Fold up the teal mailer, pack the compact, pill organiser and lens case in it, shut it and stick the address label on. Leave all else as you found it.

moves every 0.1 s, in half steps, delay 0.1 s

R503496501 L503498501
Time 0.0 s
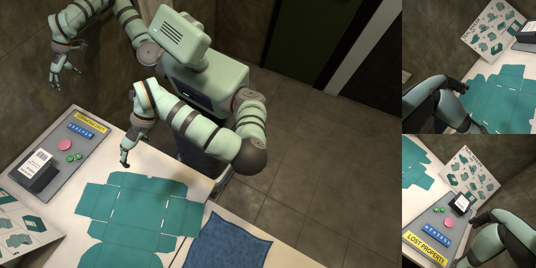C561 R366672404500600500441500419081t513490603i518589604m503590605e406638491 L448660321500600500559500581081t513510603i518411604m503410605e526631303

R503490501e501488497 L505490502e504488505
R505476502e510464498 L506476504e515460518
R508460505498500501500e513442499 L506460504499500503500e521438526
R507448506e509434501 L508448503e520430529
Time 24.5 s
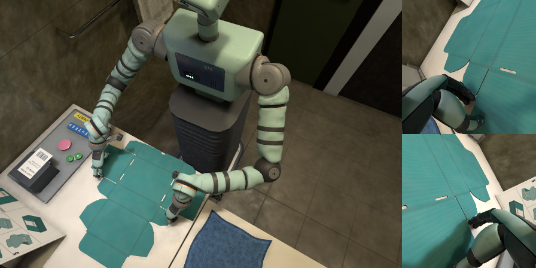C561 R392733340490599512479510403081t513489603i519585605m504589605e398703428 L473733291518598508570482569029t513482604i518443605m503439605e553694319

R517492540502508499500i500499500 L507496519501510497500i500498500
R505474518 L507482506i500498500
R497464503t500505501i499500500m500495500 L505470496i500498500
R498466501t500511501i499501500m500489500 L503470497
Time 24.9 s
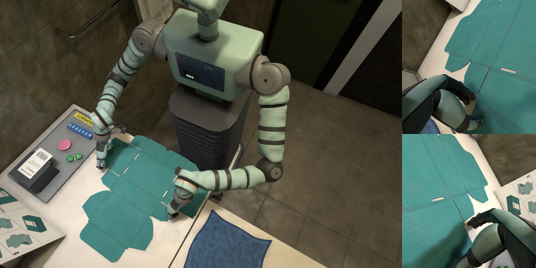C561 R395729347491599513475511404081t513489603i519583605m504589605e399704434 L474730293519598507573481565030t513482604i518440605m503439605e555694319

R500474500t500512501m500488500 L502478499
R501486502t500513500m500488500
Rt500512500m500488500
Rt500512500m500488500
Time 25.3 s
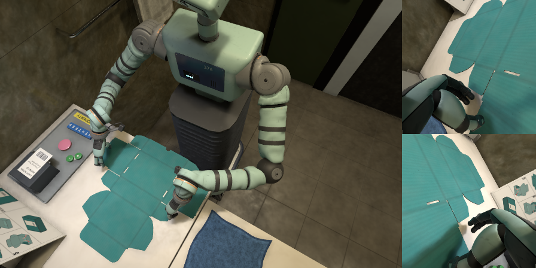C561 R394725347491599514475511404063t513504604i518584605m504575605e397703433 L474727293519598507573481565030t513482604i518439605m503439605e555692318

Rt500512500m500488500
Ri500493501m500499500
Rt500499500i500499500m500499500
R502498499t500502500i500495500m500497500
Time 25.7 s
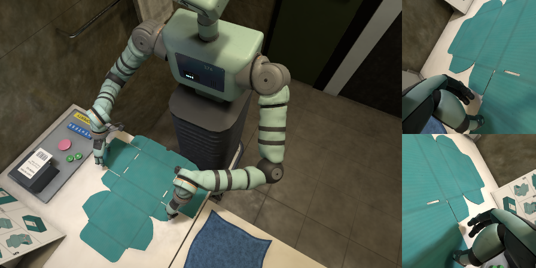C561 R394725347491599514475511404044t513516605i518581606m504565605e397703433 L474727293519598507573481565030t513482604i518439605m503439605e555692318

Ri500491499
hold
Ri500490500
Ri500489500
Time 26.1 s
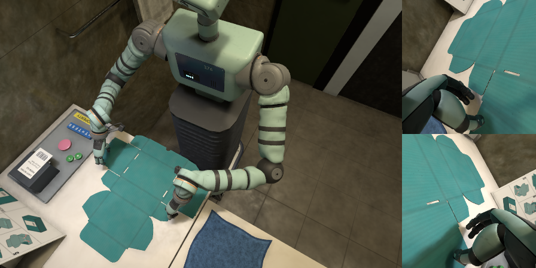C561 R394725347491599514475511404037t513517605i518572605m504561605e397703433 L474727293519598507573481565030t513482604i518439605m503439605e555692318

Rt500510498i500494500m500496499
Rt500501500i500499500m499500500
Ri500496500m500501500
Ri500496500 B492498495
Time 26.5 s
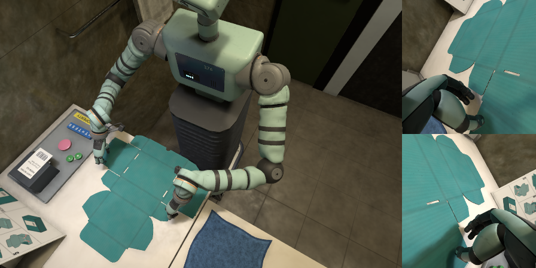C561 R394726347491599514475511404028t513521604i517565605m503559605e397703433 L474727293519598507573481565030t513482604i518439605m503439605e555692318

B478496488
L503492507498500501500 B469494483
L506488515 B470494483
Rt500499500 B481496490
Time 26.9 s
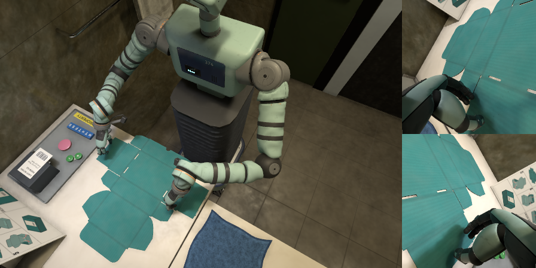C561 R395725361491599514471511405030t513519605i517561605m504561605e400703445 L472727303519598506576481563030t513482604i518439605m503439605e554692324

hold
hold
hold
R501498497
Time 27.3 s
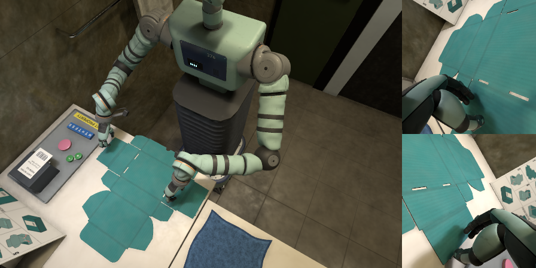C561 R395726364492599514470511405030t513518605i517561605m504561605e402703450 L471728306520598507576481562030t513482604i518439605m503439605e553692328

hold
R505492513
hold
hold
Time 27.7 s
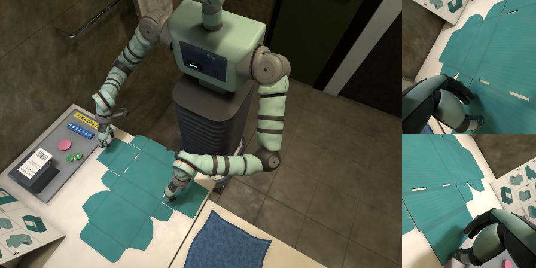C561 R395725366492599514470511405030t513518605i517561605m504561605e402703451 L472727307519598506576481562030t513482604i518439605m503439605e554692328

hold
R508498499498500501500 L494498502501502502500
R544498505485496501500 L461498517499510509500
R583502509475492501500 L427500528496518517500
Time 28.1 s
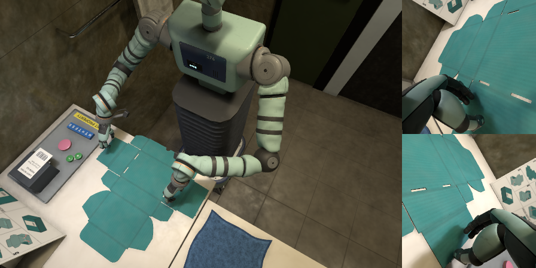C561 R397726364491599512470509405030t513518605i517561605m504561605e402703451 L469727307518598506578482560030t513482604i518439605m503439605e553692328

R598504510468492501500 L412500533494522519500
R601506507468492499500 L408502533496522519500
R600506505468492499500 L417506529496520519500
R598506505468492499500 L432514524497516516500
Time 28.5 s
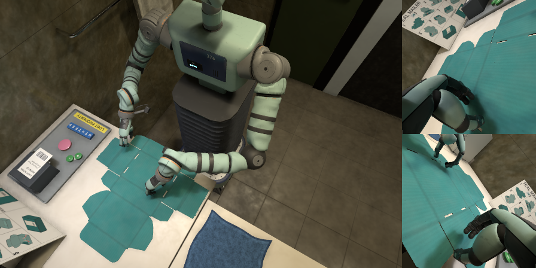C561 R418727365491599488476486404030t513518605i517561605m504561605e413710460 L450728314506600501588494548031t513482604i518439605m503439605e542694330

R598506505468492501500 L461528515500510511500
R596506506468492501500 L489536504500504504500
R581508506468492501500 L501524502
R560514505469494503500
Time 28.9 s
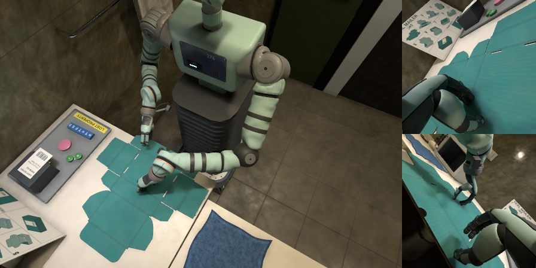C561 R439729366492593464482463409030t513518605i517561605m504561605e429715471 L442733316500600500591500542030t513482604i518440605m503440605e536695333

R531520503467498504500 Lt500495500i500503500m500501500
R506522500465498505500 L502518499t501489498i500507499m500504499
R489516489468498506500 Lt501484497i500510498m500505499
R483508477474500505500 Lt501485497
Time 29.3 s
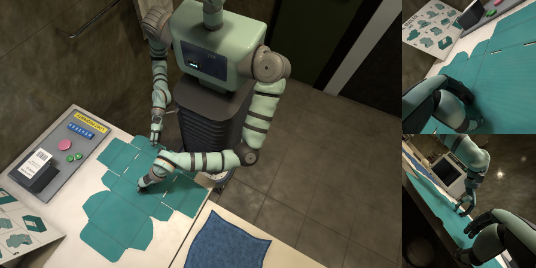C561 R445733366490581442486441421030t513518605i517561605m504561605e440714481 L442733316499600500591500542027t513480603i518440605m503441604e536695333

R487488477492500501500 Lt501493499i500508499
R494466485510500498500 Lt499512503i500497502m500495502
R494456485520500497500t499502500e432500462 Lt499514503m500494502
R490456480524500495500t499504500e431502443 Lt499515503i500495502
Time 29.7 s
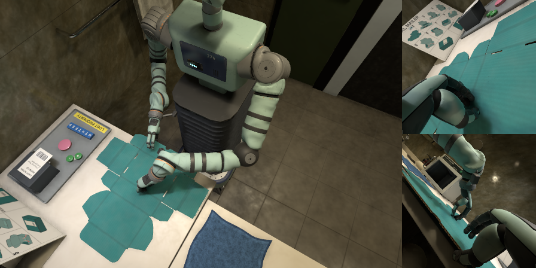C561 R442730362489580440486439422034t513514605i517561605m504561605e439715479 L441733316498600500591502542015t513469602i517442604m503442604e536695334

R486458469528500494500t499506499 Lt499517503m500496501
R481460460532500494500t499508499 Lt499519503i501496501m500498500
R475466452534498494500t498510499 Lt499521503i501496501
R472474444532498494500t498510499 Lt499520502i501495501
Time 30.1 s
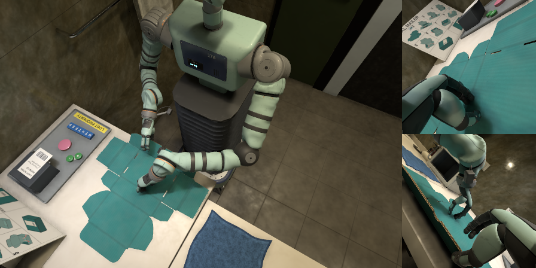C561 R439722356493591459483458411035t514513605i517561605m504561605e428716464 L442733316499600500591501542023t513475603i517441605m503439605e536695333

R471486440530500495500t498511499 Lt499519502i501495501
R468498439528500496500t499512499 Lm500500501
R470512443525498497500 Li501494501
R472526449520498497500t499511498
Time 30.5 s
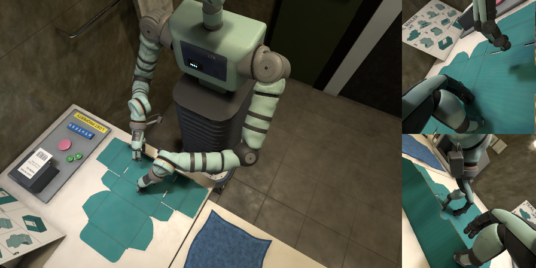C561 R433722344497598480482479404032t513516605i517561605m504561605e423716441 L442733316499600500591500542033t513485604i518441605m503439605e536695333

R477540457516500498500t499510498 Li501494501
R483540472513500499500 Lt500507501
R483516500503496501500t499514498 Lt500505501
R480488527490492502500t499516498 Lt500504501m501502500
